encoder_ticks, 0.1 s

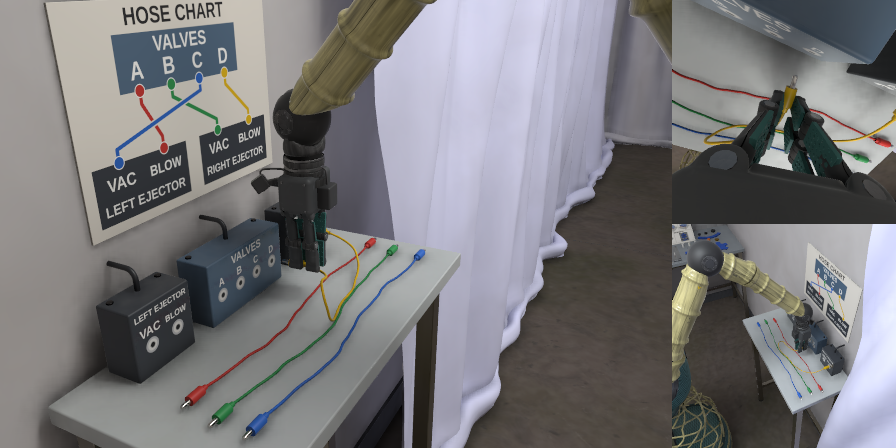R joints 148 -8 -7 107 15 -43 -15, 722 -221 969, 1 0 -100, 3 -100 0, 12. Torso joints 556. Camera 305 540 1384, 40 -83 -38, -91 -42 -2
3737,1953,1971,3260,2223,1558,1882,12,556

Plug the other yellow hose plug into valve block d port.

3718,1949,1960,3240,2235,1554,1910,0,556
